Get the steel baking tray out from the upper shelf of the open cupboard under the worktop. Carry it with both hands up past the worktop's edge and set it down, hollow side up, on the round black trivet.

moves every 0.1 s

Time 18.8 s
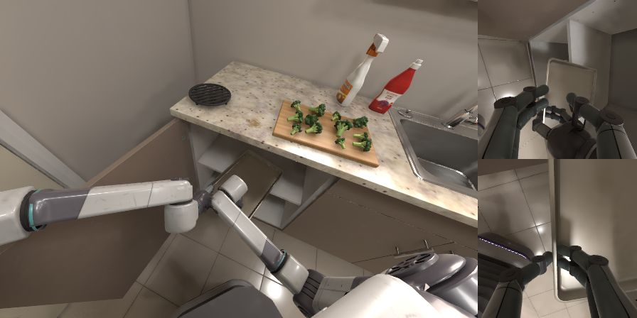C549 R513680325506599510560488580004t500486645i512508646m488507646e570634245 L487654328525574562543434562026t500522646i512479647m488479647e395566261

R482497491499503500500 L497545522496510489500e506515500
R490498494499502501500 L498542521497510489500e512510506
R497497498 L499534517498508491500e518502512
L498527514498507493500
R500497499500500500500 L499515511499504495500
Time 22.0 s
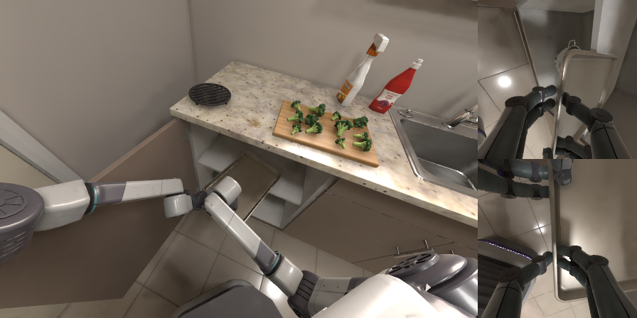C550 R509680323507599509562489578004t500487645i512508646m488507646e566634245 L489683340549571551542430558003t500511646i512491647m488490647e413571269

Lt500477487i500518491m500518491
Li500517492
hold
hold
R500499500t500512495i500490496m500492497 L501498498501500500500
R500499500500500500500t500499500i500499500m500499500
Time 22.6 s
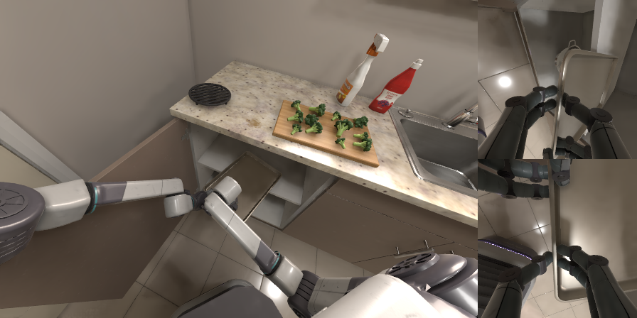C550 R509680323507599509562489578004t500486645i512507646m488507646e566634245 L489683340548571551542430558000t500509645i512492646m488492646e412571269

Ri500501500m500501500
R500498499t500499500i500502500m500502500
Rt500499500i500502500m500503500
Rt500498500i500503500m500503500 L500497499
Rt500495500i500508500m500508500
Rt500496500
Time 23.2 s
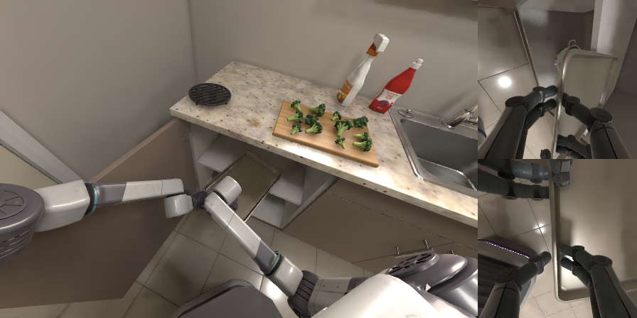C550 R509680323507599509562489578013t500482646i512512647m488512647e566634245 L489683340548571551542430557000t500509645i512492646m488492646e413571269

Rt500499500
Rt500502500
R500496499t500498500i500505500m500505500
R500492499
R504486503501500501500
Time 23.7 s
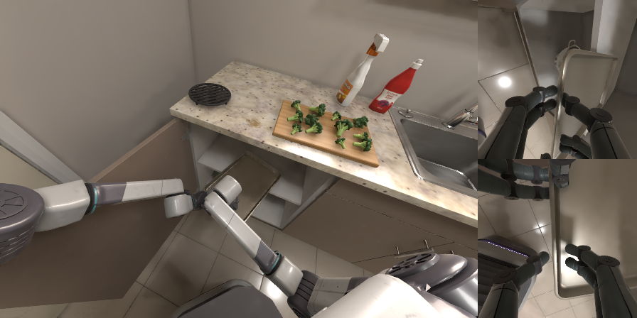C550 R509678323506599509562489578025t500479646i512520647m488520647e565634245 L489683340548571551542430557000t500509645i512492646m488492646e413571269

R512482509502501503500
R523484516502501505500
R534491523503501507500
R541496529505502509500
R543499531505502510500e526497502
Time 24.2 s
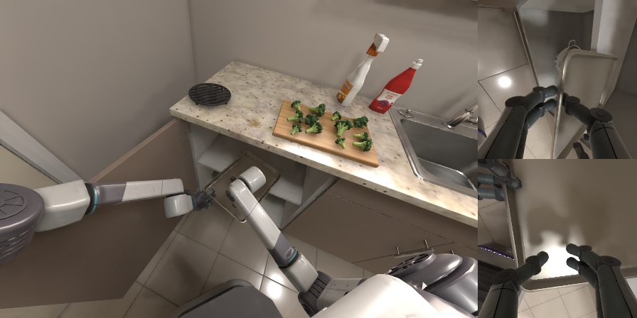C550 R526673335494599515565492576026t500478646i512521647m488521647e573633244 L489683340548571551542430557000t500509645i512492646m488492646e412571269

R541500531504502509500
R542500532504501508500
R540501532503501507500
R540500534501501506500
R540500536500500505500
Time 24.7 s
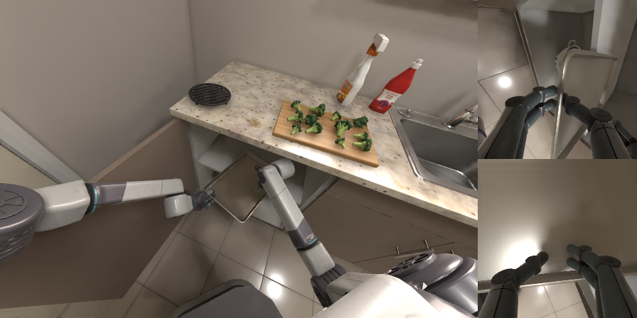C550 R548674354481596519567499574026t500478646i512521647m488521647e583631249 L489683340548571551542430557000t500509645i512492646m488492646e412571269

R539500536499499503500
R538500537497499502500
R535499537496498501500
R535499537496498500500
R535499536495498499500
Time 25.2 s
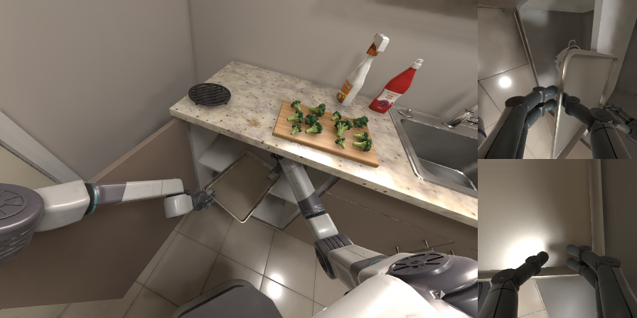C550 R568676375477597512565506576026t500478646i512521647m488521647e588626269 L489683340548571551542430557000t500509645i512492646m488492646e412571269

R532499534495498498500
R526499529496498499500
R520498521498499499500
R513497513499499499500
R506498506
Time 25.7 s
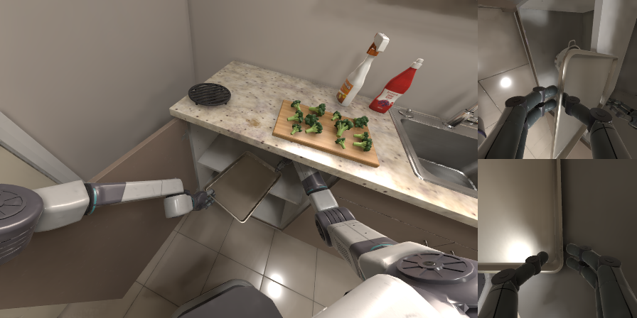C550 R580676386478597505563510577026t500478646i512521647m488521647e590616287 L489683339548571551542430557000t500509645i512492646m488492646e412571269

hold
R500498499
hold
hold
Lm500516493
hold
R499498499
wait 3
R499501498
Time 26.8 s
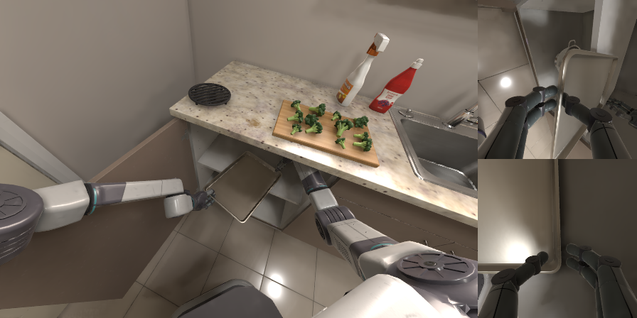C550 R580676387479598505562510577026t500478646i512521647m488521647e590616287 L489683339548571551542430557000t500509645i512492646m488492646e412571269

R498505498
R498510498
R498511499500500500500t500503500i500497500m500497500
R498510499t500506500i500494500m500495500
R499507499m500495500
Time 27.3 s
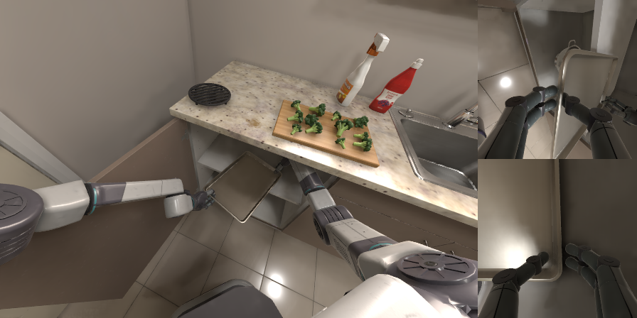C550 R579682387478598505563510577022t500480646i512519647m488519647e588616288 L489683339548571551542430557000t500509645i512492646m488492646e412571269

R499503499t500506500i500494500m500495500
R499501498t500503499i500498499m500498500
Rt500507497i500494498m500495499
Rt500512495i500491496m500491497
Rt500516493i500487495m500488496
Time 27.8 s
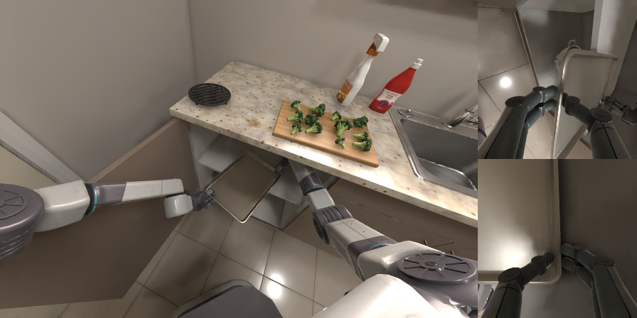C550 R579683388479598505562509577009t500487644i512513646m488514646e588616288 L489683340548571551542430557000t500509645i512492646m488492646e412571269

Rt500520490i500483493m500484494
R499497498t500518490 L500495498
R499494498t500518490m500485494 L500493498
R499489498t500516492i500485494m500487494 L499489499
R499484499t500512494i500488495m500489495 L500485498
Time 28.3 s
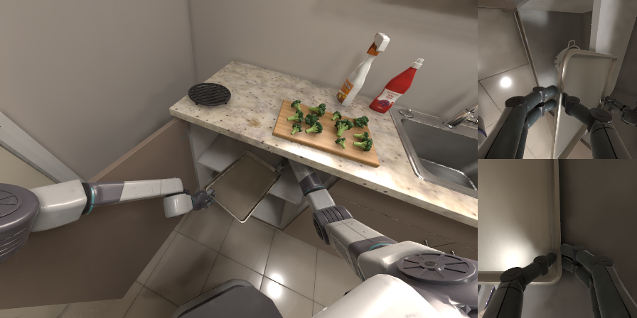C550 R579682387478598505563510577003t500491643i512512645m488511645e588616287 L489681339548571551542430558000t500509645i512492646m488492646e411570268

R500484499t500515493i500486494m500488495 L500484498
R500486499t500517491i500484493m500486493 L500486498
R500490499t500518490i500483492m500485493 L500491499
Rt500519490m500484493 L500495499
hold
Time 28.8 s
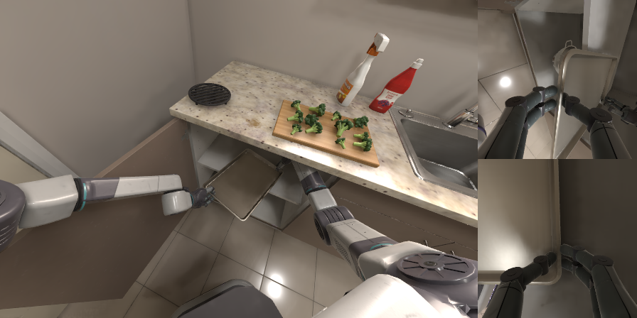C550 R579677387478597505563510577003t500491643i512511645m488511645e589616287 L489676339548571551542430557000t500509645i512492646m488492646e409566269

hold
hold
R497497494500500501500 L497495495501500500500
R494497488500501502500 L493492490501501501500
R490498478500502503500e504509483 L487488484500502503500
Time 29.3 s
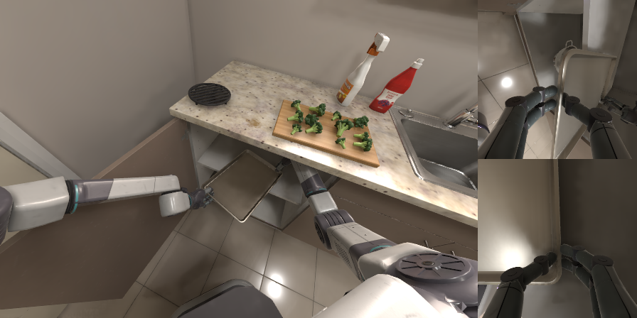C550 R577677384476597505563511577003t500491643i512511645m488511646e589617285 L487675337548572551544430557000t500509645i512492646m488492646e406566267

R486498470500502504500 L482484479500503504500
R482499463499503506500 L477481474500503505500e480476493
R479500458499504507500 L474479471500504506500e479472491
R478500457499504506500 L474478471500504506500e481470490
R478499457499504506500 L475477470500504506500e483469489
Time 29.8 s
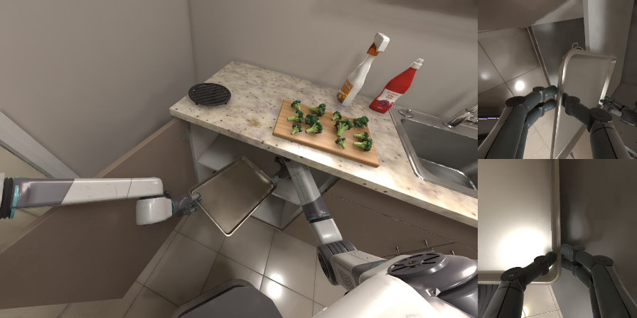C550 R567678363466594506567519572003t500491643i512512645m488511646e590627265 L474665323543577547555436554000t500509645i512492646m488492646e394553261

R478499459500504507500 L477477470500504506500e485469488
R477499458500504507500 L476476471500504507500e487468487
R477496459500503507500 L476475471500504507500e487467485
R476493459500503507500 L477473470500504506500e487467482
R476490460500503506500 L477470470501503506500e485468477
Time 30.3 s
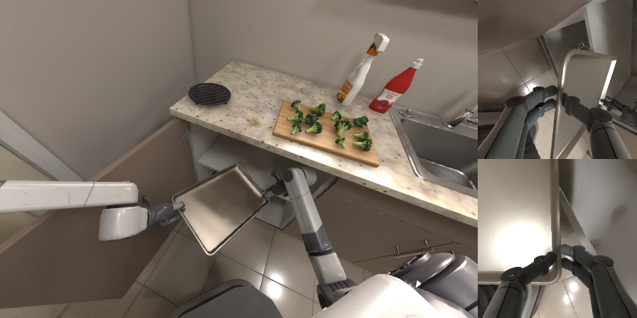C550 R554677341455589509569528567003t500491643i512512645m488511646e585631242 L461652308536582545566444550000t500509645i512492646m488492646e384536252

R476485463501502506500 L478467470502503506500e479475468
R477482466502502506500 L480465471503503506500e473485459
R479478469503502506500 L482463473503502506500e470495452
R480474474504501506500 L484461475503501505500e471502447
R481471480504500505500 L485460477504501504500e473508442
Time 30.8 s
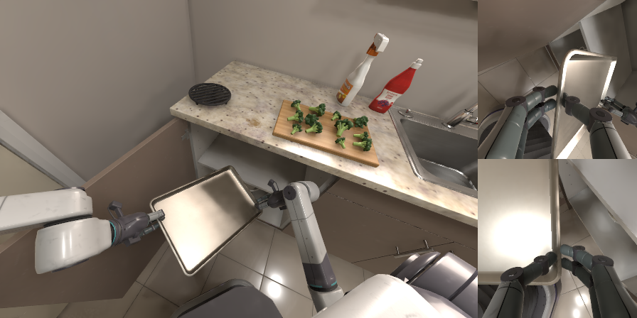C550 R542666326446583516568531566003t500491643i512512645m488511646e579630222 L450633294528583548574449544000t500509645i512492646m488492646e369530229

R478466487504499504500 L483458481505500504500e476512438
R475465493504499503500 L481459485505499503500e482519438
R473464499503498503500 L478460489504499502500e487522438
R470463503503498503500 L475461492503498502500e493516444
R469464507503497502500 L474463495503498501500
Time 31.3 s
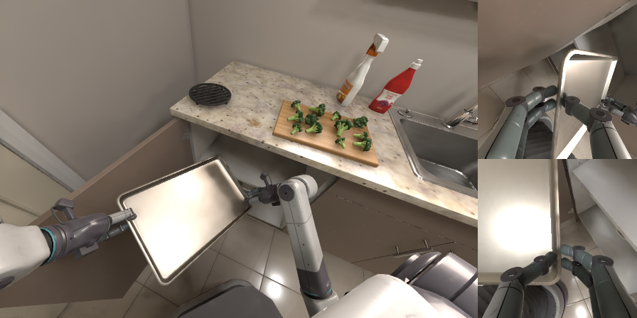C549 R529649324442579520565530570003t500491643i512512645m488511646e574631222 L440614288523581554576450543000t500509645i512492646m488492646e360538196

R469465509503497501500 L474464497503498501500
R469466510503497501500 L474466499503497500500
R470467511502497501500 L475468500503497500500
R469467513502497501500 L474469501503497500500
R469468514502497501500 L474469501503497500500
